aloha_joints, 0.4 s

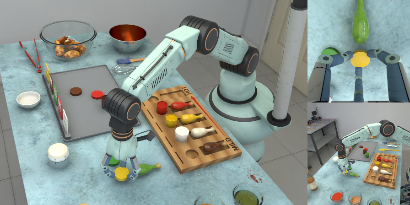R joints -26 42 59 -4 70 -32, 552 278 31, -1 0 -100, 50 86 0, 38, tips 0 -23 145, 25 14 146, -25 15 146. Torso joints 216. Base. Camera 822 978 871, -36 -71 -61, -91 41 7
[-0.459, 0.729, 1.033, -0.074, 1.228, -0.566, 0.27, 0.000, -0.023, 0.145, 0.025, 0.014, 0.146, -0.025, 0.015, 0.146, 0.216, 0.000, 0.000, 0.000]

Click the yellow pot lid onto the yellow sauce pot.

[-0.452, 0.479, 1.344, -0.075, 1.170, -0.568, 0.16, 0.000, 0.007, 0.127, -0.014, -0.008, 0.116, 0.014, -0.008, 0.116, 0.216, 0.000, 0.000, 0.000]
